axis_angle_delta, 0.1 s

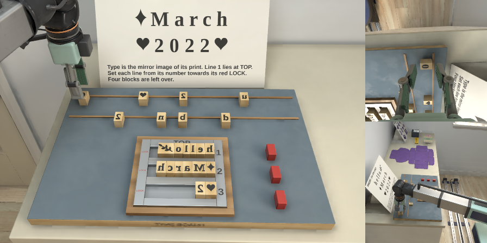R 288 707 71, 0 0 -100, -1 100 0, 40. Camera 551 103 584, -3 70 -72, 100 4 -1

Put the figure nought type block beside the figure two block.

position: -0.1 0.0 -0.5; rotation: 0.24 0.87 0.43 0.1; gripper: 4.1
